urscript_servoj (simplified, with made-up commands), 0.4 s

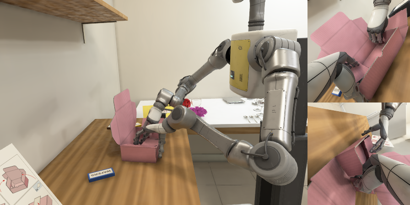R joints 33 46 -64 120 20 -47 -7, 566 -89 36, 53 -8 -85, 16 99 1, 0, tips 17 41 133, 24 54 134, 6 54 134, -11 53 132. L joints 16 41 -48 125 7 -55 32, 547 124 56, 30 -6 -95, -76 58 -28, 104, tips 9 10 132, 24 -109 136, 6 -114 134, -11 -116 130. Torso joints 794. Base. Camera 526 1009 489, -1 -97 -25, -100 2 -5
right: servoj([0.5686, 0.8058, -1.1257, 2.0919, 0.3462, -0.8204, -0.1153])
right: rq_move(255)
right: set_thumb([0.017, 0.041, 0.133])
right: set_index([0.024, 0.054, 0.134])
right: set_middle([0.006, 0.054, 0.134])
right: set_ring([-0.011, 0.053, 0.132])
left: servoj([0.2849, 0.7203, -0.8448, 2.1806, 0.1182, -0.9682, 0.5616])
left: rq_move(0)
left: set_thumb([0.009, 0.010, 0.132])
left: set_index([0.024, -0.109, 0.136])
left: set_middle([0.006, -0.114, 0.134])
left: set_ring([-0.011, -0.116, 0.130])
set_torso([0.794])
set_base([0.000, 0.000, 0.0000])

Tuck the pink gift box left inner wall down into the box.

right: servoj([0.5690, 0.8056, -1.1277, 2.0879, 0.3531, -0.8180, -0.1158])
right: rq_move(254)
right: set_thumb([0.011, 0.073, 0.117])
right: set_index([0.020, 0.032, 0.121])
right: set_middle([0.006, 0.049, 0.132])
right: set_ring([-0.011, 0.049, 0.130])
left: servoj([0.4879, 0.9268, -0.9320, 2.1589, 0.5976, -0.8149, 0.3301])
left: set_thumb([0.009, 0.013, 0.131])
left: set_index([0.025, -0.115, 0.133])
left: set_middle([0.006, -0.116, 0.133])
left: set_ring([-0.011, -0.117, 0.130])
set_base([0.000, 0.000, 0.0002])
